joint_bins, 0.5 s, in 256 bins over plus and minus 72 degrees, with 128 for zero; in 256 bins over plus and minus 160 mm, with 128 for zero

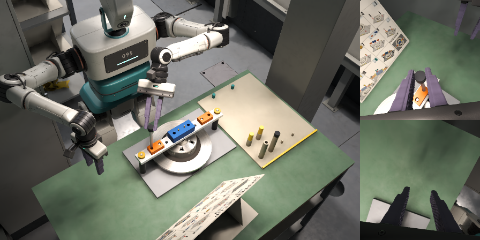R joints 134 49 -126 87 -63 91 103, 484 -331 214, 0 0 -100, -96 -28 0, 45. L joints 110 19 -81 102 -97 68 45, 488 -96 291, 48 -48 -74, -71 -71 1, 23. Torso joints 372. Base. Camera 1218 -507 1414, -49 37 -79, 56 83 3

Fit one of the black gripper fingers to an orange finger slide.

128 128 128 128 128 128 128 90 125 129 125 133 121 125 132 0 128 128 128 128
